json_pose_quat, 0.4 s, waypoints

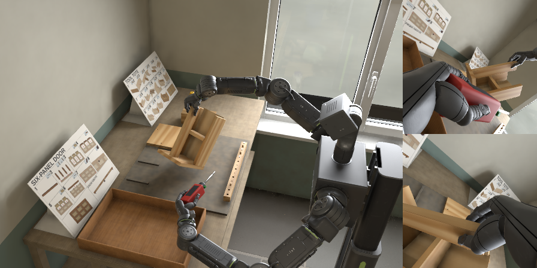R 692 -238 1143, -6 -14 -99, 93 -36 -1, 11, tips 14 27 104, 18 51 105, 4 51 105, -10 50 102, -22 49 91. L 576 135 1011, -30 -95 1, -95 30 0, 34, tips 22 -16 104, 15 -64 105, 2 -60 105, -10 -56 102, -23 -59 92. Base. Camera 237 1231 2134, 22 -78 -58, -96 -28 2
{"right": {"position": [0.692, -0.238, 1.143], "rotation": [0.040, 0.821, 0.566, -0.066], "gripper": 0.011, "thumb": [0.014, 0.027, 0.104], "index": [0.018, 0.051, 0.105], "middle": [0.004, 0.051, 0.105], "ring": [-0.010, 0.050, 0.102], "little": [-0.022, 0.049, 0.091]}, "left": {"position": [0.576, 0.135, 1.011], "rotation": [0.572, 0.415, -0.569, 0.421], "gripper": 0.034, "thumb": [0.022, -0.016, 0.104], "index": [0.015, -0.064, 0.105], "middle": [0.002, -0.060, 0.105], "ring": [-0.010, -0.056, 0.102], "little": [-0.023, -0.059, 0.092]}, "base": [0.000, 0.000, 0.000]}

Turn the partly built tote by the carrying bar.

{"right": {"position": [0.682, -0.228, 1.147], "rotation": [0.052, 0.747, 0.661, -0.057], "gripper": 0.000, "thumb": [0.014, 0.069, 0.077], "index": [0.016, 0.024, 0.091], "middle": [0.004, 0.039, 0.099], "ring": [-0.010, 0.043, 0.100], "little": [-0.021, 0.047, 0.091]}, "left": {"position": [0.575, 0.136, 1.012], "gripper": 0.018, "thumb": [0.020, -0.059, 0.084], "index": [0.017, -0.039, 0.098], "middle": [0.003, -0.045, 0.099], "ring": [-0.008, -0.049, 0.100]}}
